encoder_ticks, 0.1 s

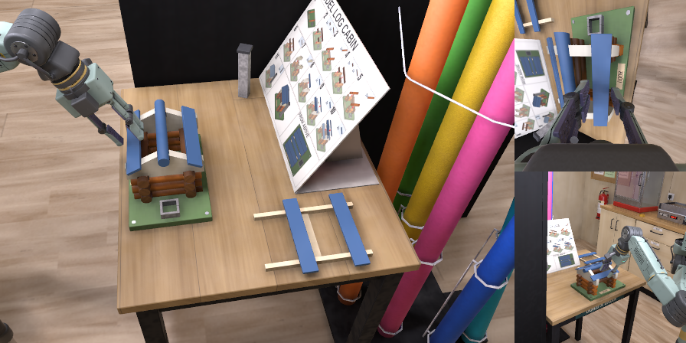R joints -116 85 60 141 -101 -87 71, 513 203 132, 45 -5 -89, -89 10 -45, 36. Torso joints 621. Base. Camera 536 -541 773, 22 65 -73, 96 -29 3
728,3013,2736,3650,899,1057,2851,36,621,0,0,2048

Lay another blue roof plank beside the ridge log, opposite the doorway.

752,3066,2683,3627,833,1038,2825,36,619,0,0,2048
